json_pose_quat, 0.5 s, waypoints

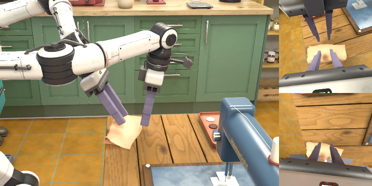R 587 -200 849, -16 6 -98, -31 -95 0, 39. L 517 -178 849, 51 -16 -85, -30 -95 0, 39. Camera 389 -1086 1325, 18 90 -40, 98 -20 0
{"right": {"position": [0.587, -0.200, 0.849], "rotation": [0.015, -0.984, 0.154, 0.086], "gripper": 0.039}, "left": {"position": [0.517, -0.178, 0.849], "rotation": [0.040, 0.949, -0.149, 0.273], "gripper": 0.039}}

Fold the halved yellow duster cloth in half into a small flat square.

{"right": {"position": [0.577, -0.185, 0.834], "rotation": [0.015, -0.984, 0.136, 0.114], "gripper": 0.011}, "left": {"position": [0.532, -0.171, 0.841], "rotation": [0.043, 0.948, -0.158, 0.273], "gripper": 0.083}}
